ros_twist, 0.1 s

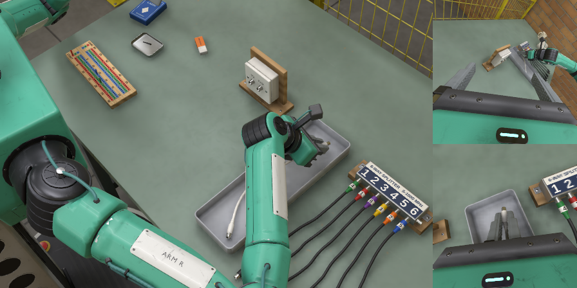R 614 -319 893, 68 -5 -73, -7 -100 0, 11. L 501 129 1096, 50 -77 -39, -67 -63 40, 110. Camera 113 -855 1950, 24 52 -82, 84 -53 -9

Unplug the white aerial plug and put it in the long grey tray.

right_twist: {linear: {x: 0.006, y: -0.003, z: -0.066}, angular: {x: 0.00, y: 0.00, z: 0.00}}
right_gripper: {position: 0.000}
left_twist: {linear: {x: 0.000, y: 0.000, z: 0.000}, angular: {x: 0.00, y: 0.00, z: 0.00}}
left_gripper: {position: 0.110}
